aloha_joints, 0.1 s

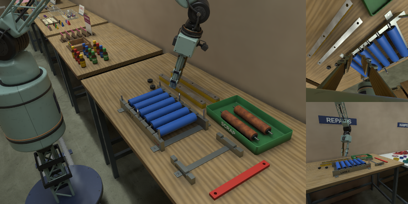R joints 34 47 94 5 57 12, 646 -391 139, -22 24 -94, -77 -64 2, 40. Torso joints 244. Base. Camera 71 -1301 715, 37 76 -54, 86 -49 -10
[0.600, 0.828, 1.640, 0.087, 1.002, 0.217, 0.22, 0.244, 0.000, 0.000, 0.000]

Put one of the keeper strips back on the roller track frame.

[0.593, 0.872, 1.582, 0.235, 1.080, 0.354, 0.22, 0.244, 0.000, 0.000, 0.000]
